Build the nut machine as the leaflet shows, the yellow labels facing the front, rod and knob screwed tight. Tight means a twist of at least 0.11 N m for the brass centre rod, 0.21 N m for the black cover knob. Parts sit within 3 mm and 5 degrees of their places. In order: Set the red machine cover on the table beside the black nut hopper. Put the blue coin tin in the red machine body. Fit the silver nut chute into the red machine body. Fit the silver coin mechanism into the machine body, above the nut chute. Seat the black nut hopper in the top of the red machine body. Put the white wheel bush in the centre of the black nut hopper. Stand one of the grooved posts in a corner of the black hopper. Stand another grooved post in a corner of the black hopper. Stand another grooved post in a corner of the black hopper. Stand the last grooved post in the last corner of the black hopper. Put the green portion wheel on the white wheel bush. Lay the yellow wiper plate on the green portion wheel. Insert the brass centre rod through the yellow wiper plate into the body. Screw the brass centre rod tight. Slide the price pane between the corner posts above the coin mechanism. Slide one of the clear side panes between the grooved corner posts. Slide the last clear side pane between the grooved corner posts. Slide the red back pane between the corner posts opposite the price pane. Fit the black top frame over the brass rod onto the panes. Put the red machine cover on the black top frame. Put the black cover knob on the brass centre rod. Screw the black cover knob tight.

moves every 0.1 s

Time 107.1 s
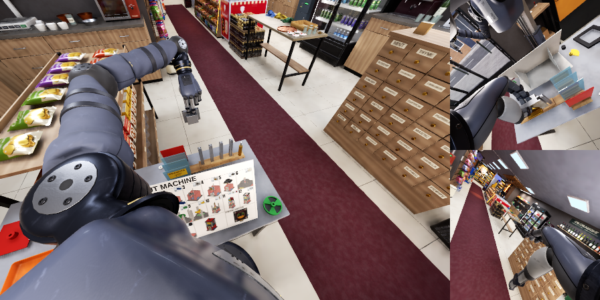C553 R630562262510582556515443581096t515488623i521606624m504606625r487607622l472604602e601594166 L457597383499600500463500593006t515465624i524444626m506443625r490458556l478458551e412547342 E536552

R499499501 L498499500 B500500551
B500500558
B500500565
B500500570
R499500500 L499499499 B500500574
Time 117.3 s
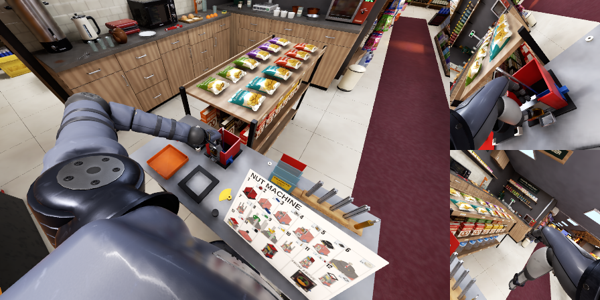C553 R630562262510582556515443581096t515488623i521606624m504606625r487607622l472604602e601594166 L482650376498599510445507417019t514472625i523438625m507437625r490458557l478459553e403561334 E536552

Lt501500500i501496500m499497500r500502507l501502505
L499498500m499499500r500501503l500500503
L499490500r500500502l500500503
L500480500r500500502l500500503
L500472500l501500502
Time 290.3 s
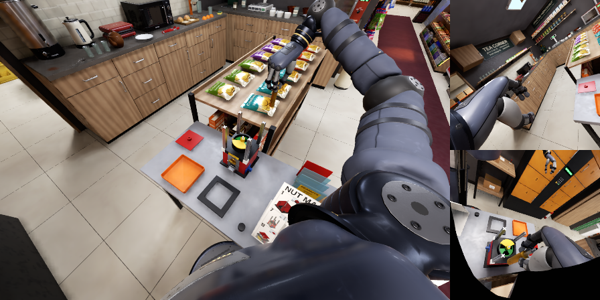C553 R542571382500600500411500455010t513533623i523557625m505559625r490543556l478542551e591548329 L366563282499582557502557418034t515478624i524429625m507429625r490460566l478461559e379567162 E473552

R487502495500496500500
R475504492500491500500i498489495m501483491
R465506490500486500500
R458509487500480500500
R453512485500476500500
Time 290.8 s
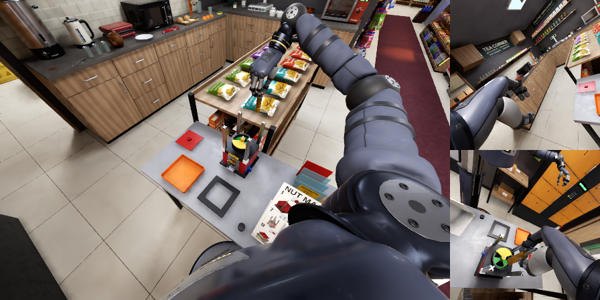C553 R528575378500600500423500437010t513533623i522558625m505559625r490543556l478542551e584550334 L366563282499582557502557418034t515478624i524429625m507429625r490460566l478461559e379567162 E473552

R460519488500478500500i498487495m500484491e472506514
R477530493500484500500e483508508
R492536497500490500500
R499536499t505528488
R501535500
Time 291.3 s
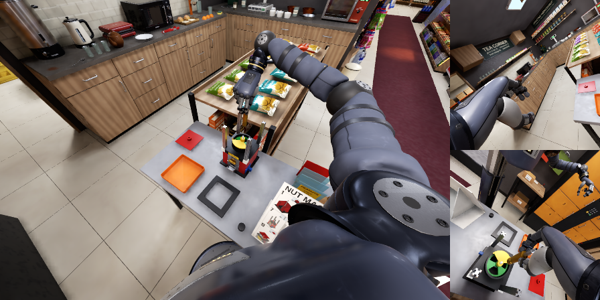C553 R516593374500600500442500419011t513533623i522558625m506560625r490543556l478542551e576555338 L366562282499582557502557418034t515478624i524429625m507429625r490460566l478461559e379566162 E473552

R501534500
R500529499
R500523499
R500514499
R500505500
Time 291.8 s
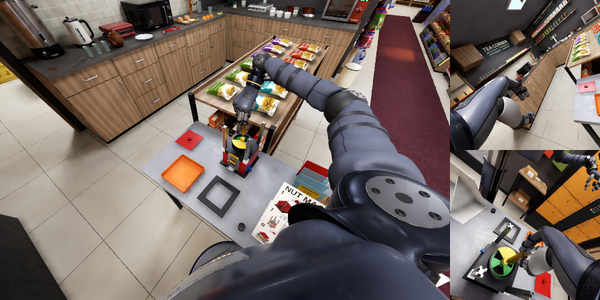C553 R516606374500600500442500419011t513533623i522558625m506559625r490543556l478542551e576561337 L366562282499582557502557418034t515478624i524429625m507429625r490460566l478461559e379567162 E473552

hold
hold
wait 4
R501498499
hold
hold
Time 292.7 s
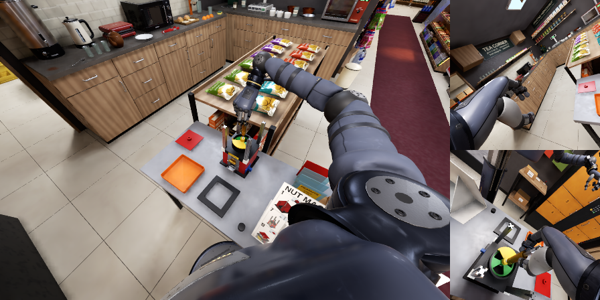C553 R517605374500600500442500419011t513533623i522558625m506559625r490543556l478542551e577561337 L366562282499582557502557418034t515478624i524429625m507429625r490460566l478461559e379567162 E473552

Rt506528488
hold
R499500500498500499500
R498501500497500499500
R498500500498500499500
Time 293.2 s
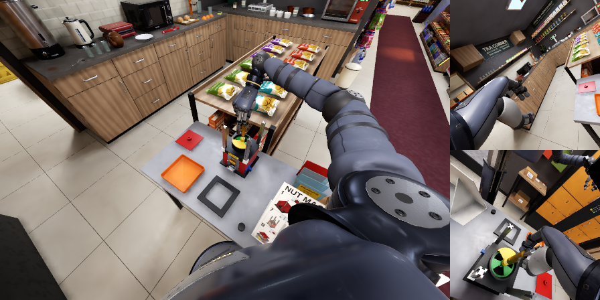C553 R516606374501600498442499419011t515533623i522558625m507559625r490543556l478542551e575561337 L366562282499582557502557418034t515478624i524429625m507429625r490460566l478461559e379567162 E473552

R499500499
R500502499
R501505499
R501508500e500500500
R500509500e500499500
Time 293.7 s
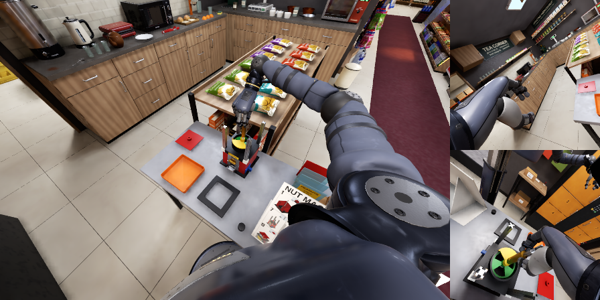C552 R516608374502600497442498419011t515533623i522558625m507559625r490543556l478542551e575562337 L366563282499582557502557418034t515478624i524429625m507429625r490460566l478461559e379567162 E473552

R500505500
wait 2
R499499500
hold
R500501500
R500503500
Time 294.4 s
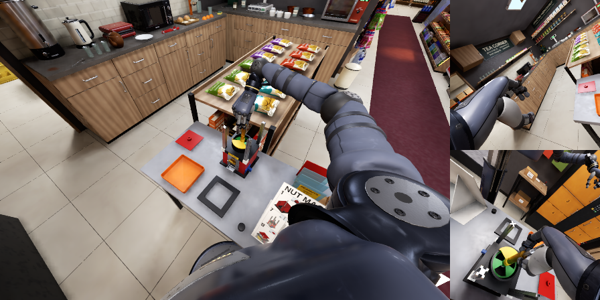C552 R516610374501600497442498419011t516532624i522558625m507559624r490543556l478542551e575562337 L366563282499582557502557418034t515478624i524429625m507429625r490460566l478461559e379567162 E473552

hold
hold
hold
R499503500500508500500
R499503500500518500500t502529488i499487495
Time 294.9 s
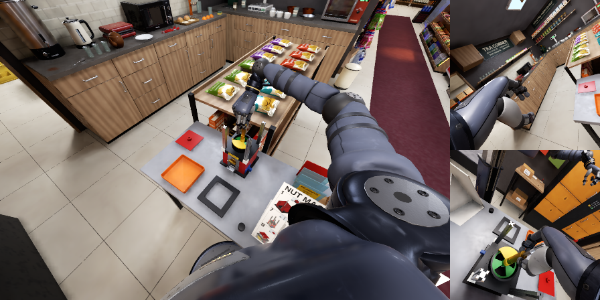C552 R516610374501600497435498424011t516532624i522558625m507559624r490543556l478542551e576562337 L366563282499582557502557418034t515478624i524429625m507429625r490460566l478461559e379567162 E473552

R500503500500533499500
R500503500500546499500
R500503500500552500500
R500503500500553501500e541489472
R499503500500549501500
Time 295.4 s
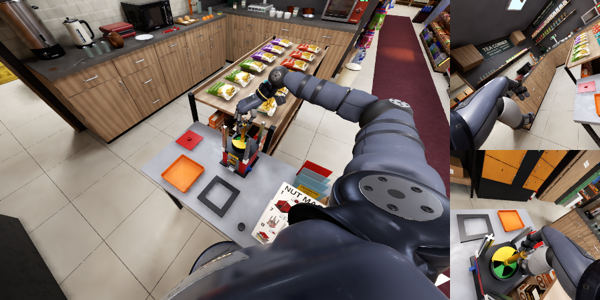C552 R516610375499600497400499501011t515532624i524557625m507559624r490543556l478542551e595560326 L366562282499582557502557418034t515478624i524429625m507429625r490460566l478461559e379567162 E473552

R499503500500545501500
R499503500500542500500
R499503500500539500500t503528488i497489495m498486492
R499503500500537500500
R499503500500537500500
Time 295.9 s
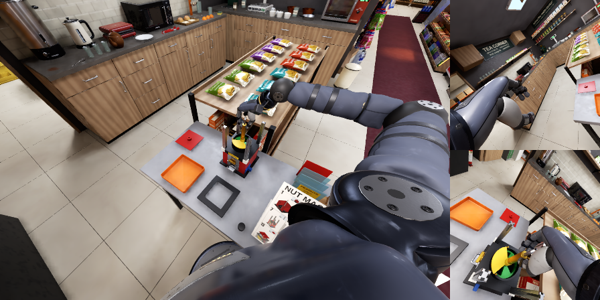C552 R516610374497600499427499568010t514532623i523557624m505559624r490543556l478542551e604556318 L366562282499582557502557418034t515478624i524429625m507429625r490460566l478461559e379567163 E473552

R499503501500539500500t504529488m500485493
R499502501500540501500
R499502501500545500500
R499503501500551500500
R499503502500553500500
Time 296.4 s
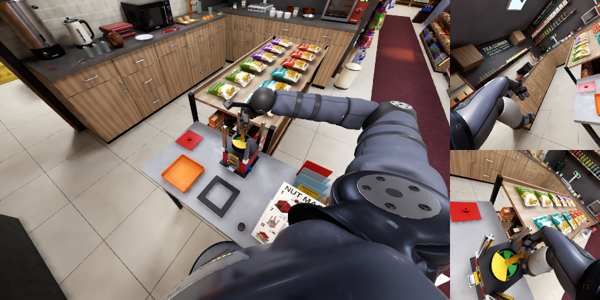C552 R516610375496600502503498600011t514533623i523558624m505559624r490543556l478542551e596561324 L366562282499582557502557418034t515478624i524429625m507429625r490460566l478461559e379567162 E473552

R499502502500553500500e457516528
R499502501500554499500
R499503501500552499500e454507524
R500502501500540499500e467494518
R500502501500526499500e478485513
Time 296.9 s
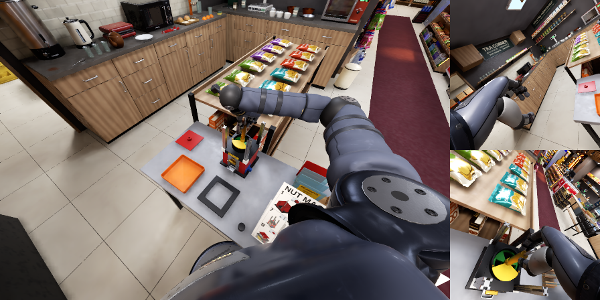C552 R516611375499600504578498563010t514533623i523558624m505559624r490543556l478542551e575565337 L366563282499582557502557418034t515478624i524429625m507429625r490460566l478461559e379567162 E473552

R500502501500514500500
Re495494503
hold
hold
R501501499497500500500t504523491i499491496m500487493
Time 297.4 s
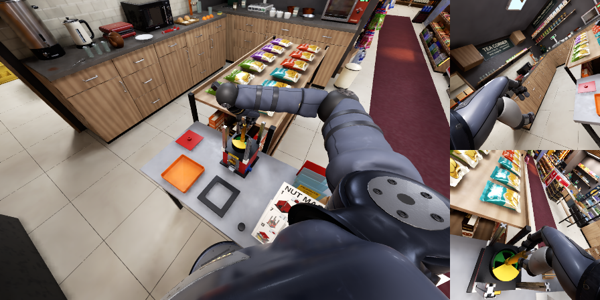C552 R516610375500600504582498557010t514533623i523558624m505559625r490543556l478542551e572561339 L366563282499582557502557418034t515478624i524429625m507429625r490460566l478461559e379567162 E473552

R501501498496499500500t501509498i499496499m500495498
R501501498497499499500t499499500i499500500m500501500e502496500
R501501498499498500500t499498500i499502500m500502500e500492501
R501501498499495500500t499497500i500503500m500503500e503491500
R501501498499489500500t499496500i500503500m500504500
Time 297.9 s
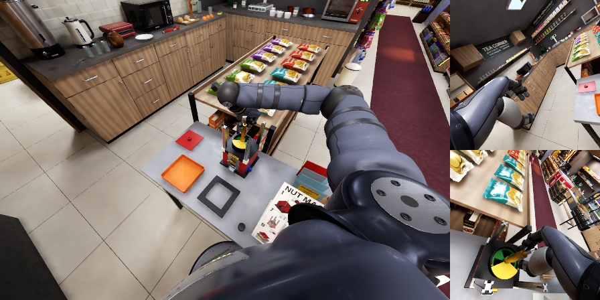C552 R516611374500600500579500562017t514530624i523562625m505562625r490543556l478542551e573558338 L366563282499582557502557418034t515478624i524429625m507429625r490460566l478461559e379567162 E473552

R501500499500473500500t500495500i500506500m501506500r500498504l500499501
R500500500500456500500t501496500i501507500r500499504l501498505e536491484
R501500500500449500500i501505500r500497504l500499504
R501499499500447501500m501502501r500499505l500499503
R500499499500447501500i500500501r500499505l500500502
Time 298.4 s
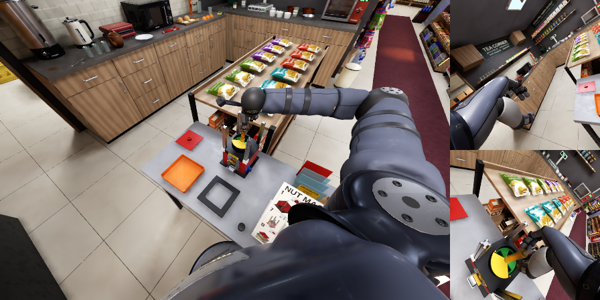C552 R516611374501600499505501600028t515525624i524569625m506568625r490540563l478540555e591555330 L366563282499582557502557418034t515478624i524429625m507429625r490460566l478461559e379567162 E473552

R500499500501448501500i500499500r500501503
R500500500501452501500t500500501r500500502l501500502
R501500501500457501500
R501499501500460501500r500500501l500500502
R500499501500462501500l500500502
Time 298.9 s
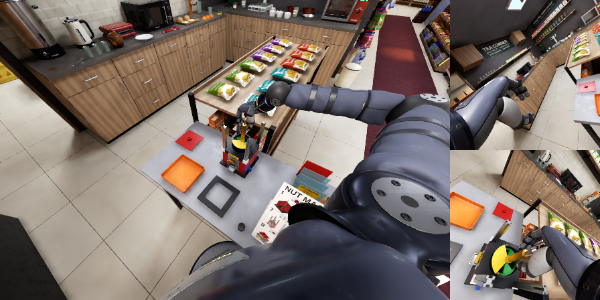C552 R516611374501600500429501570028t515525625i524568625m506568625r490540566l478540558e603552319 L366563282499582557502557418034t515478624i524429625m507429625r490460566l478461559e379567162 E473552

R500499501500463501500
R500499501500463501500
R500500501500462501500
R500500501500461500500e486501514
R499500500500456500500
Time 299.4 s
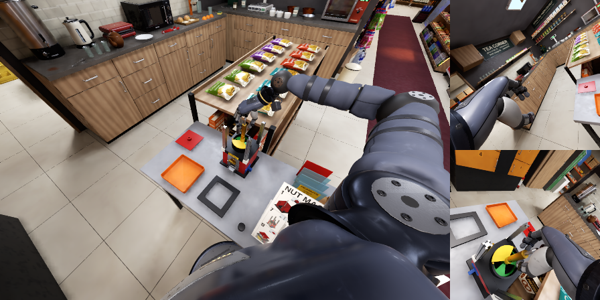C552 R516611374501600500400501505028t515525625i524568625m506568625r490540566l478539559e600553322 L366563282499582557502557418034t515478624i524429625m507429625r490460566l478461559e379567162 E473552

R499499500500450500500
R499500500500447500500
R500500500500447500500
R500501500499447500500e455499526
R500500500500448499500
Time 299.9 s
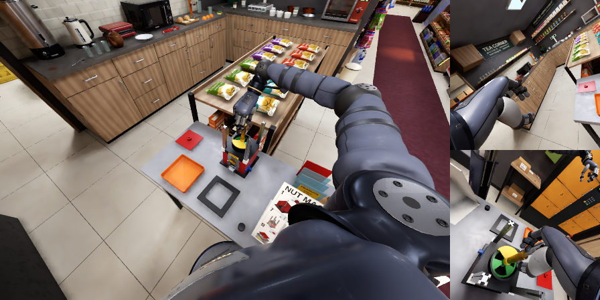C553 R516610374499600500441499419028t515525625i524568625m506568625r490540566l478539559e580556335 L366562282499582557502557418034t515478624i524429625m507429625r490460566l478461559e379566162 E473552

R500499500500458499500
R500500499500472499500
R501500500500486499500
hold
hold
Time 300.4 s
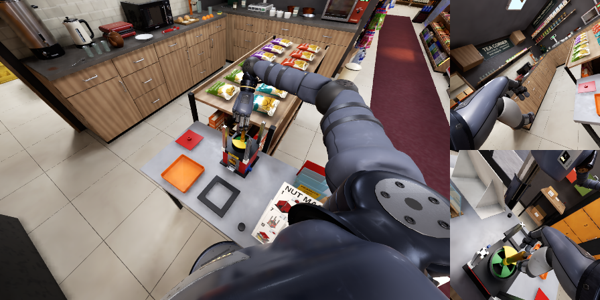C552 R516610374499600499473499404028t515525625i524568625m506568625r490540566l478539559e569556340 L366562282499582557502557418034t515478624i524429625m507429625r490460566l478461559e379566162 E473552

hold
hold
hold
Rt500506500i500494501m500493500
R500500500500502500500i500489501m500489500
R500500500500506500500t500506500i500495500m500494500
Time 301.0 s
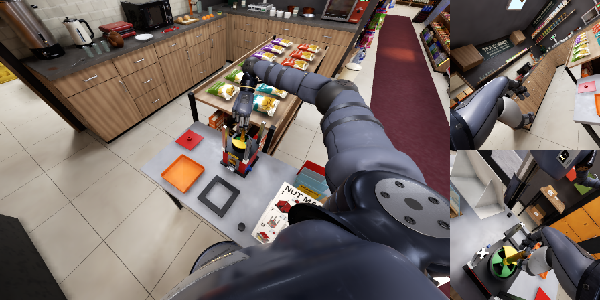C552 R516610374500600500471499404016t515529625i524561626m507560626r490540566l478539559e569556340 L366562282499582557502557418034t515478624i524429625m507429625r490460566l478461559e379566162 E473552

R500500500500511500500t500502499i500496499m500497499
R500500499501527500500t501510497i499495498m500497498r500500499e524496491
R501500499501544500500t503522492i498489496m499491495r500500497l501500498
R502500499500552500500t504532486i497485493m499487493
R501499499499553501500t505531487i497485494r500500497l501500497
